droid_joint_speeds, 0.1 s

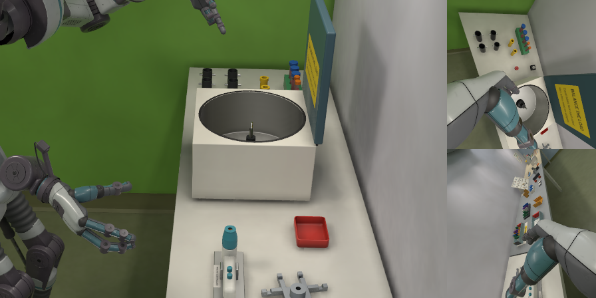R joints 4 36 7 142 4 -61 135, 588 -335 312, 87 47 -16, 41 -86 -32, 119, tips 21 -14 152, 30 130 154, 6 130 155. L joints 2 64 48 127 80 -91 139, 533 512 455, 70 -60 -39, -6 -59 80, 84, tips 21 14 152, 22 -126 154, 8 -55 100. Torso joints 512. Base. Camera 1110 -1410 1215, -23 82 -53, 96 29 3

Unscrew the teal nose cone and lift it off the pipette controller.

[0.00, 0.00, 0.00, 0.00, 0.00, 0.00, 0.00, 0.00, 0.000, 0.000, 0.000, 0.000, 0.000, 0.000, 0.000, 0.000, 0.000, 0.00, 0.00, 0.00, 0.00, 0.00, 0.00, 0.00, 0.30, 0.000, 0.000, 0.000, -0.004, 0.025, 0.008, -0.001, -0.003, -0.023, 0.000, 0.000, 0.000, 0.00]
